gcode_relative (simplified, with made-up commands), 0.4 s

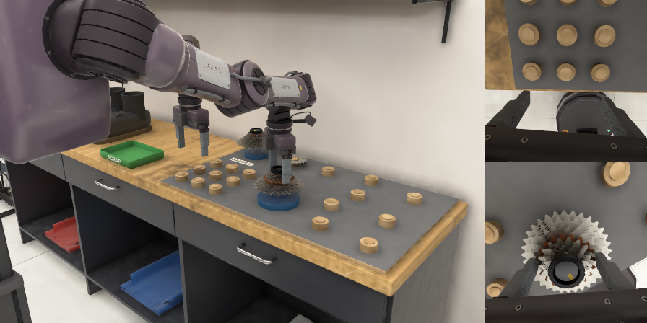R 646 -116 878, 1 0 -100, -55 -84 0, 81. L 576 144 920, 0 1 -100, -13 -99 -1, 99. Base. Camera -320 -758 1355, 73 58 -36, 62 -79 -2

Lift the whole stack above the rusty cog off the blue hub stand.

T1 G91 G1 X-0.6 Y0.2 Z2.4 A-0.2 B0.2 C0.0 S71.3
